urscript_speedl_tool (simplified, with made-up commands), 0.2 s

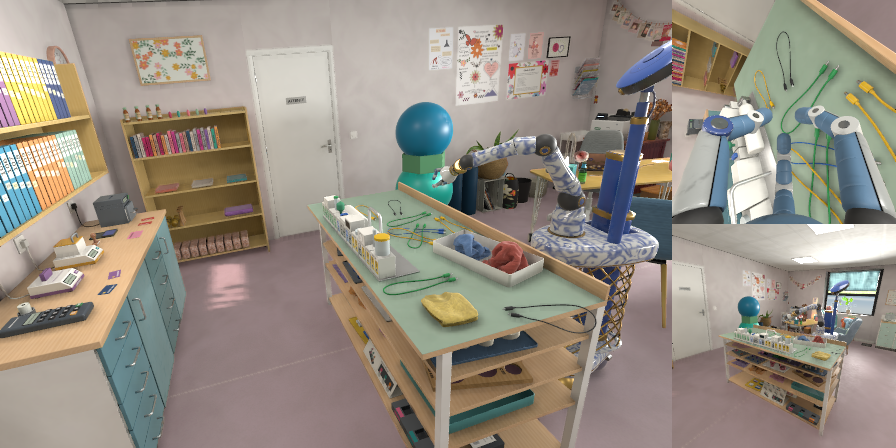R 504 544 1922, -41 56 72, 28 83 -48, 31, tips 0 -24 146, 20 11 147, -20 11 146. Base. Camera 1660, -3 36 93, 100 8 0

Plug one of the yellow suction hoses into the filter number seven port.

speedl(in_tool([0.000, 0.000, 0.000, 0.00, 0.00, 0.00]), a=5)
rq_move(199)
set_thumb([0.000, 0.000, 0.000])
set_index([0.000, 0.000, 0.000])
set_middle([0.000, 0.000, 0.000])
set_base([-0.009, 0.148, -0.34])
